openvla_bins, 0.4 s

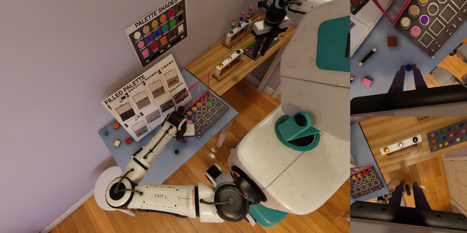R 406 -305 780, 13 43 90, 97 -26 -2, 30. L 41 125 845, 13 42 90, 99 -6 -12, 25. Base. Camera 857, -13 -42 -90

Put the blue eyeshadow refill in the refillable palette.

128 128 128 128 128 128 59 164 61 141 124 106 84 40 128 128 128
